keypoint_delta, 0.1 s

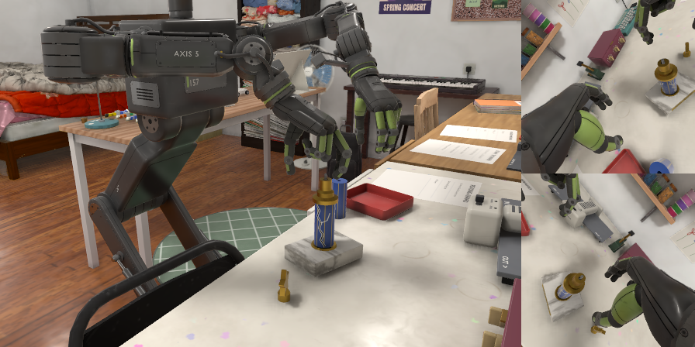R 91 253 768, 1 100 -1, 97 -1 -26, 67, tips 15 5 125, 23 88 126, 6 87 126, -10 40 66, -21 39 59. L 232 251 935, -1 100 0, -40 0 91, 58, tips 15 -10 124, 24 -83 126, 6 -83 125, -10 -40 66, -22 -39 60. Base. Camera 1211, -1 32 95, 100 2 0

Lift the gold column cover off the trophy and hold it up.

R521501533503500502495501504t500500500i500500500m500500500r500500500l500500500 L500500500497499504501499496t500500500i500500500r500500500l500500500 B500500500
